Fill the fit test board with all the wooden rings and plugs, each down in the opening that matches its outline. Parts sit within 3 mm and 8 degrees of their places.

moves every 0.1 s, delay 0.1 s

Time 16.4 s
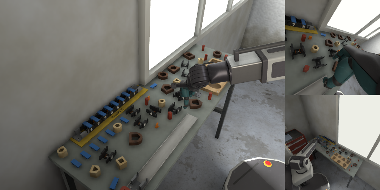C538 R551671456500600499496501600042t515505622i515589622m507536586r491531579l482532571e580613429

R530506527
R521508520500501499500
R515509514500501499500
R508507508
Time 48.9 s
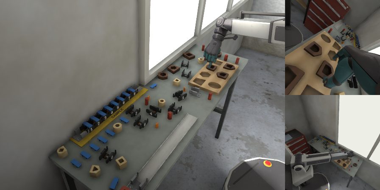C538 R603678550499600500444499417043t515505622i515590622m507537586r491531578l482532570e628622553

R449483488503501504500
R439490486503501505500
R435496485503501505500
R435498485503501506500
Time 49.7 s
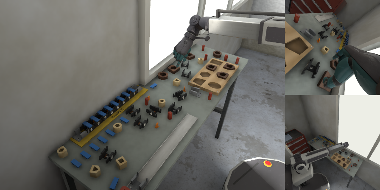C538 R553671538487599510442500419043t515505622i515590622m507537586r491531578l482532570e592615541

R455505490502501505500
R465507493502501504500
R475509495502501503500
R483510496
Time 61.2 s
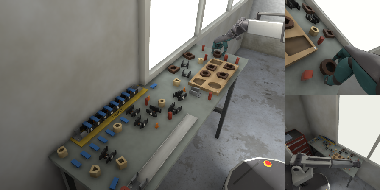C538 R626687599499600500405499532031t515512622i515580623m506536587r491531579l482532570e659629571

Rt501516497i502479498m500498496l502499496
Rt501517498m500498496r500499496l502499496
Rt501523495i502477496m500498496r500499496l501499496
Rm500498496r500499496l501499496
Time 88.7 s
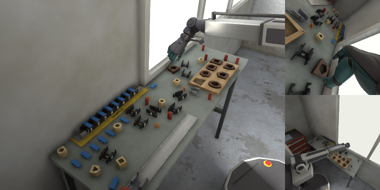C538 R548676550482597516433499426041t515506622i515588622m506536586r492532578l482532570e589620547

R501500501
hold
hold
R501514501500501499500t500502500i500491500
R501526501t500505500i500489500
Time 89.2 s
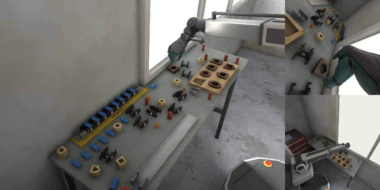C538 R549677550482597516433500426040t515506622i515588622m506536586r492532578l482532570e590620547

R500527501t500508500i500490500
R500521501t500509500i500494500
R500512501t500507500
Rt500499500i500493500
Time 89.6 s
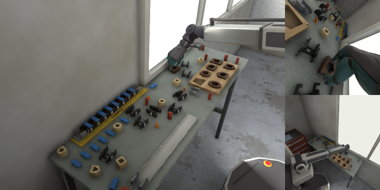C538 R549687551483597516433500426030t515512622i515579622m506536586r492532578l482532570e589629547

R501501500t501504500i501486500m500499497r500499497l501500498
Rt502506499m500498496r500499496l501499496
Rt502512499i502485499m500498496r500499496
Rt502514498i502484498m500498496r500499496l501499496
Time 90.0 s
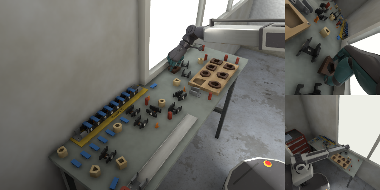C538 R549687551483597516433500426030t515511622i515577623m506535583r492531576l482532567e589630547

Rt502515498i502482498m501498496r500499496l501499496
Rt502516497i502481497m501499496r500499496
Rt502518497i502480497m500499496r500499496l501500497
Rt502519497i502479497m500499496r500499496l501500497
R501499501t502520496i503477496m500499496r500499496
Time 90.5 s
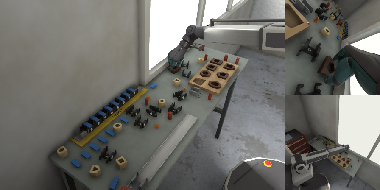C538 R549687551483597516433500426028t515512622i515576623m507532577r492529570l483530562e589630547

R501493501t502521496i503476496m500500497r500499496l501500498
R501485500t502522496i503475496m500500497r500500496l501500498
R502478498
R505473494499499499500m500500497r499500497l500501498
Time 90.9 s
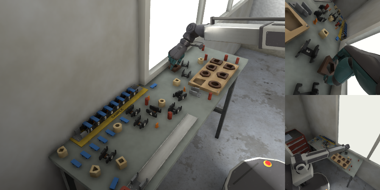C538 R549683550483597516432500426027t516512623i515576623m507532573r492529567l483530559e589627547

R514470485499498498500
R522470475500497497500m500501498r499500497
R531478464500496496500
R537490458499496495500
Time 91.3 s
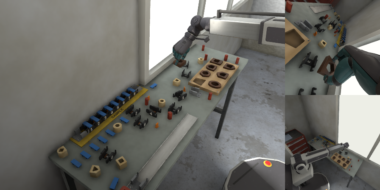C538 R556671542485598516435502424028t516511623i515576623m507532570r492529564l483531557e594616541

R538497457499496495500t501521496i502477496
R536502458500495495500
R531507464500496496500
R525511471499497496500
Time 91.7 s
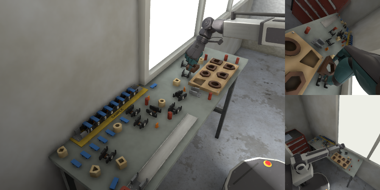C538 R572670524491598515440507420028t516511623i514576623m507533570r492529564l483531557e605612525

R518514480499497497500
R512516487500498498500
R507516493
R503514497
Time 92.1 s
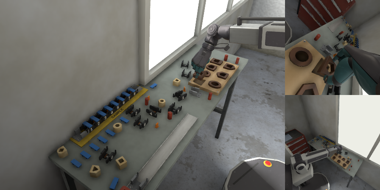C538 R579676516494599515443509418028t516511623i514576623m507533570r492529564l483531557e611616516

R501508500
R500503501
hold
R500500501
R500501501t500516497i503482498r500500499
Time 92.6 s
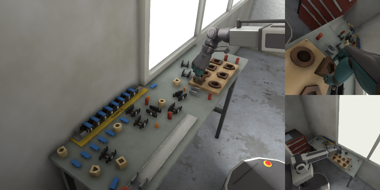C538 R579679516494599515443509418028t516511623i514576623m507533570r492529564l483531557e611619515

R500505501499498499500t500505500i501494500
R500508502499497499500t500499500i500501500r499500500
R500507502r499500500
R500504501t500507499i501503500m499503517r499503514l500501514
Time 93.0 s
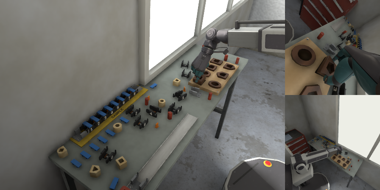C538 R579682516494599514445508417030t516510623i514578623m507533570r492529564l483531557e610621516

R499502500t500516498i501494500m499503514r500502511l500501512
R498501500500500501500t500523496i502484499m500501507r500501504l501500506
R499502500499500504500t501526494i502480498m500499496r500499496l501500497
R501503500499500507500i502482498
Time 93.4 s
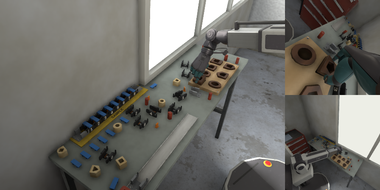C538 R579682516493599514445508417029t516512622i515577623m506535582r491530574l483531566e610622517

R502503500499500509500m500499496r500499496l501500496
R502503500500500509500t500519496i501489499m500499496r500499496l501500496
R502503500500499506500t500515498i500494500m500499496r500499496
R501502500i500492500m500499496r500499496l501500497
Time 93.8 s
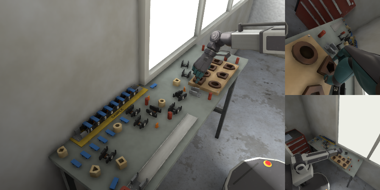C538 R580684516482597513444501417027t516513622i515578623m506533576r492529569l483531560e615624517

R500502499499500501500t501522496i501484499m500500496r500500496
Rt501524495i502481498
Rm500500497r500500497l500500499
Rr500500497
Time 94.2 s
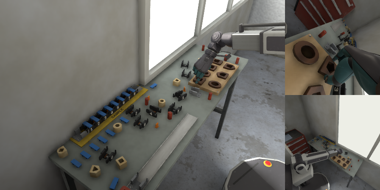C538 R580684516481597513445500417027t515513622i515577623m507533572r492528566l483531558e617625517

Rt501519497i501487499r500500498
R499500500t500506499i500496500m500500501r500501500
R499499500t500499500i500501500r500500501
hold
Rt500499500i500501500
R500500500
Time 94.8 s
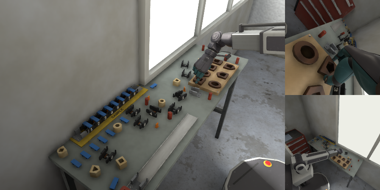C538 R580684516481597513445500417030t516511623i515579623m507532572r492528566l483531557e617625517

Rt500498500i500503500
Rt499494499i500506499m500501503r500500503l500500502
Ri500507500m500502506r500501506l500500509
Rt499497499m500502509l500500506
Rt500501500i500504500m500503509l500500505
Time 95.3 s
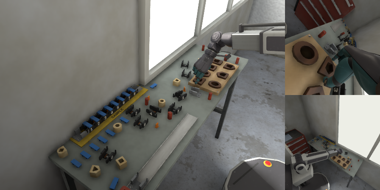C538 R580684516480597513445500417038t515505622i515584623m507533574r492528569l483531560e617625517

Rm500502508r499501503l500500502
R500494500t500503500i500496500m500502507r499502506l499502507
R498484499t500505500i500494501
R491477493500499499500t500508500
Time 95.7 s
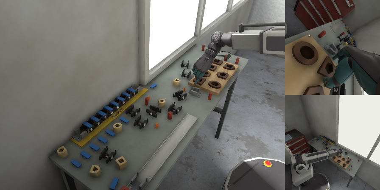C538 R580683516480597513445500417040t515506622i515587622m507536585r491530575l482531566e617624517

R480475484499497498500t500509500i500494500
R468479475498495497500t500499500m500500499r500500499
R459486467497494496500t501503500i501490500m500499497r500499496l501499498
R453492461496493495500t500496500i500501500m499500500r500500499l501500501
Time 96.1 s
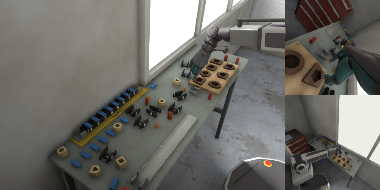C538 R572673509483598511448500415029t515514622i515579623m507537587r491531578l482532570e608616512

R451496460496493495500t500501500i500501500
R451499460496493495500t500503500r500500501
R451500460497493495500t500504500
R453502462497494495500t500504500i500495500
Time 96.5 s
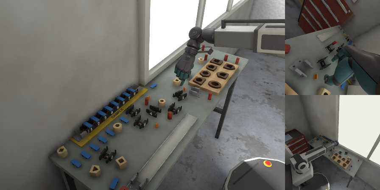C538 R552671492490599505457500410029t515513622i515578623m506537587r491531578l482532570e585614502

R457503465497494496500t501511498i501487499m501498496r500499496l501500498
R463504471497495497500t500501500i500501500m501500500r500500499l500500501
R470505477498496497500m500500501
R478506482498497498500
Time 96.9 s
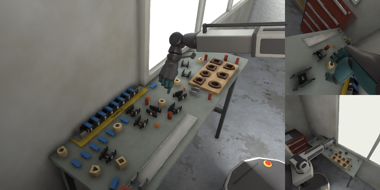C538 R533672476497600501465500406016t516521621i516570623m507535585r491531577l482532569e563616492

R484507487499498499500
R490506492499498499500
hold
hold
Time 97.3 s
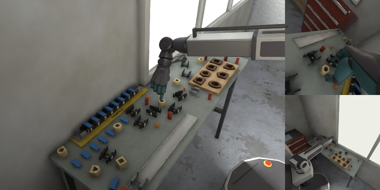C538 R526675470501600500469500405025t515517622i516577623m506536587r491531578l482532571e553618488

hold
R500510501500501501500t500505500i500496500
R500520502t500508500i500493500
R500523502t500511500i500490500
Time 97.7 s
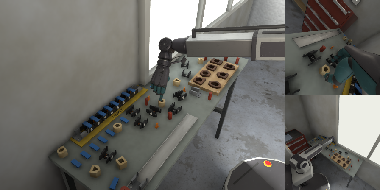C538 R526677470500600499469500405024t515518622i516577623m506536587r491531578l482532571e553620488

R501520501t500511500i500489500
R501511501t500502499i500497499l501501500
Rt501507498i501491499m500499497r500499498l501500498
R500501501t501509497i501491499m500498496r500499496l501499497
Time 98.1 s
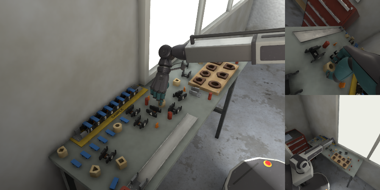C538 R526685470500600499469499405012t515526623i515569623m506536587r491531578l482532571e553627488

Rt501513497i501488498m501498496l501499496
Rt501515496i501487498m501498496r500499496l502499496
Rt501516495i502486497m500498496r500499496l502500496
Rt501517495i502485497m500498496r500499496l501500496
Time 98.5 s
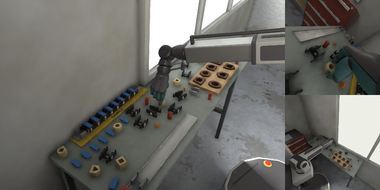C538 R526685470500600500469499405010t515526622i515568623m507534582r492530574l483531565e553627488

Rt502518495i503483497m500499496r500499496l501500497
Rt502518494i503482496m500499496r500499496l501500497
Rt502519494i503480496m500499496r500499496l501500497
R500499501m500499496r500499496l500500497
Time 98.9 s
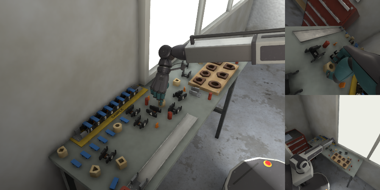C538 R526685470500600499469499405008t515526622i516568623m507532577r492529570l483531561e553627488

R501492501m500500496r500499496
R501484501
R503477503i502482496m500500497r500500497l501500499
R508472508500499500500
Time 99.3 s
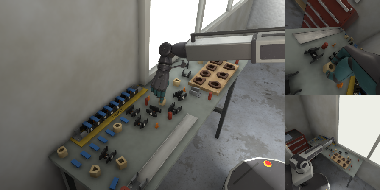C538 R526680470500600500469500405009t515525622i516566623m507532573r492528566l483531558e553624488

R518471517501498499500m500501497
R528471527501498499500
R536480535501497498500
R542489542502496498500
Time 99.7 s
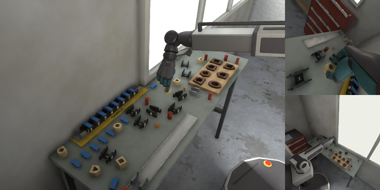C538 R535668479500600501471501404009t515525622i515566623m507533570r492528565l483531557e559613493

R545495544502495497500
R547497544502495497500
R547499545502495497500
R546500545502496498500
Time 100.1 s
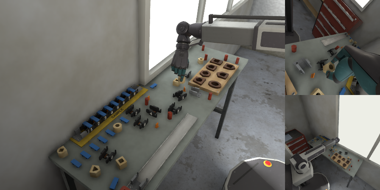C538 R554666497503600504477504403009t515525622i515566623m507533570r492528565l483531557e573610507

R546502545502496498500
R546503545503495497500
R545504544503495497500
R543505541502496497500
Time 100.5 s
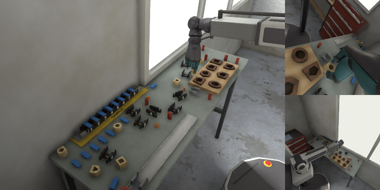C538 R573667515505600507484508402009t515525622i515566623m507533570r492528565l483531557e588609521

R537507536502496498500
R530508530502497498500
R523510523502498498500
R517512517501498499500
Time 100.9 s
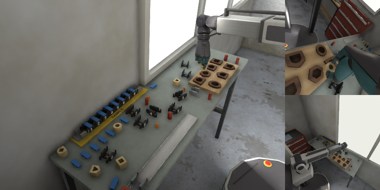C538 R588669529507599509488510401009t515525622i515566623m507533570r492528565l483531557e599611533

R511513511
R505512505
R502508502
R501503501501500499500
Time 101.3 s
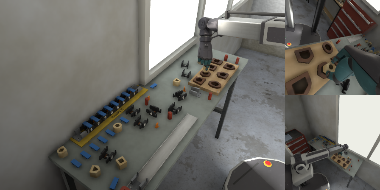C538 R592675533507599510490511401009t515525622i515566623m507533570r492528565l483531557e602615537

Rt503521493i502483496r500501498
hold
hold
hold
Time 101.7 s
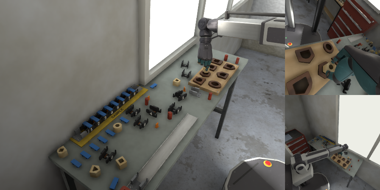C538 R592675533508599511490512401009t515525622i515566623m507533570r492529565l483531557e602616537

hold
R499500500
hold
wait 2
R501504501499498500500t502519494i503484497r499500498
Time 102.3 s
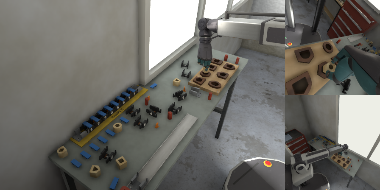C538 R592675533508599511490512401009t515525622i515566623m507533570r492529565l483531557e602616537

R501508501t501518494i502486497
R501508501500498500500t501517495
R500504501i501487497
R499502499
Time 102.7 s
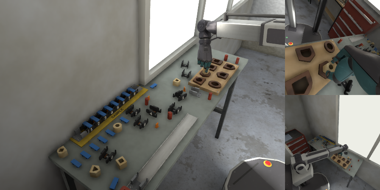C538 R592678533508599511493511401009t515525622i515566623m507533570r492529564l483531557e602618537

R498501498499500501500t502517495
R500501500496500503500
R502502503492500505500
R503504504492500506500
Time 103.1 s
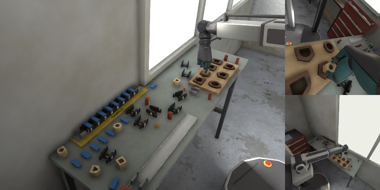C538 R591678533505600507493507401010t516525622i515566623m507533570r492529564l483531557e602619538

R503505504494500505500
R502507502496500502500
R501508501
R500505501
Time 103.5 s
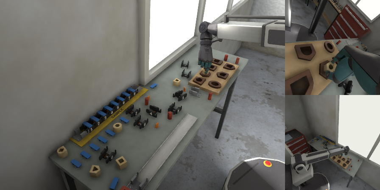C538 R592681534500600499492499400010t516525622i515566623m507533570r492529564l483531557e605623543

R500502501
hold
Rt500517495
Rt500513496i501491498
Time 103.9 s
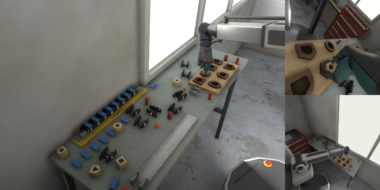C538 R592682534500600499492499400010t516525622i515566623m507533570r492529564l483531557e605624543

Rt500504499i500497500r500500499l500501500
R500499500t500499500i500499500r500499500l500499500
Ri500499500r500500501l500500501
Rt500499500i501500500r500501500l501500500
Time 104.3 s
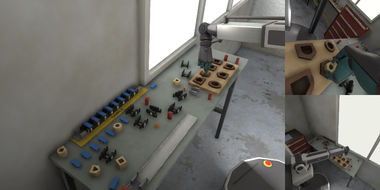C538 R592681534500600499492499400012t515523622i515568623m507533570r492528565l483530556e605624543

Rt500499500i500501500r500501500
Rt501497500i500503500r500500499
Rt500494500i499508500m500500504r500500503l500500502
Ri500508500m500501506l499500506
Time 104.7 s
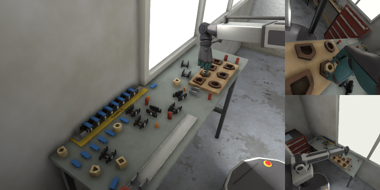C538 R592681534500600499492499400015t516521622i515570623m507533570r492529565l483531556e605624543

Rt499498500m500502511r499502509l499501510
Rm500501506l500500506
Rm500500507r499501506l501500506
Rm499501506r500501503l500500505
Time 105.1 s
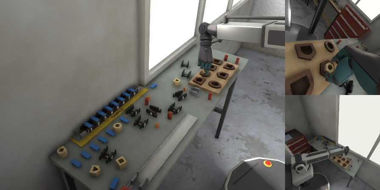C538 R592681534500600499492499400023t515518622i515577623m507534580r491530574l482531565e605624543

Rm499502506r500501503
Rm500501503r500501502
Rm500501502l500501502
Rm500501501
R500499501i500506500l500501501
R499492498500501500500t500506499i501500500m500500499r500500499
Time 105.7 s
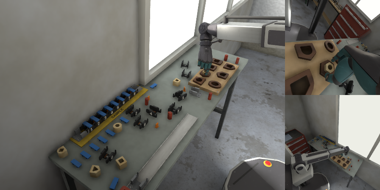C538 R592681534500600499492499400023t515518622i515577623m506536586r491531578l482531570e605624543

R496483494t500499500i500503500m500501500r500499500
R488479483500503500500i499499500r500499500
R479482471500505500500t500498500i499502500m500500501r500499500
R470488459500507500500t500507498i500494500m500499499r500500498l501500499
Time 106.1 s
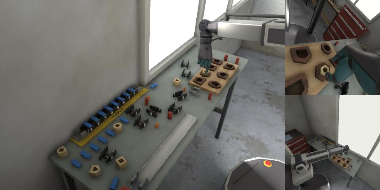C538 R590676530500600499490499400024t515519622i515580623m506537586r491531578l482532570e604619540

R464492452500508501500t501515496i501487499m500498496r500499496l502499496
R461495448500509501500t501517496i501484499r500499496
R462496448499509501500t500497502i499500500m500501502r500501501l500501502
R462497447499509500500t499487503i499509500m500501503l500501502
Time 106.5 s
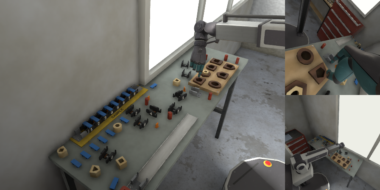C538 R575672511500600500479500402006t516531619i516568623m506535583r492530575l483531567e595615522

R462497448499509500500i499511500l500501502
R462497448499509501500l500501502
R462498448500509501500t500497500
R461498448500509501500
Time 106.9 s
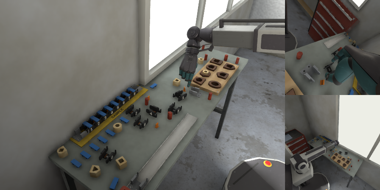C538 R559670488501600500466500406023t515519622i515577623m506536586r491532578l482532569e585614502

R461498448499509501500
R462499448499509501500
R462500448499509501500
R461500447500509501500
